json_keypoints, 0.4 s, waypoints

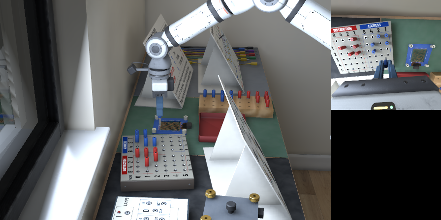R 696 -196 145, 0 0 -100, 2 -100 0, 12. Base. Camera 703 1344 880, -1 -90 -43, -100 2 0
{"arm": {"points": [696.3, -195.3, 265.4, 696.1, -180.0, 145.3, 696.7, -211.7, 145.5]}, "base": [0.0, 0.0, 0.000]}

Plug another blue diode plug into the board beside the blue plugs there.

{"arm": {"points": [714.0, -178.7, 254.9, 714.7, -168.1, 134.9, 715.3, -188.1, 134.8]}}
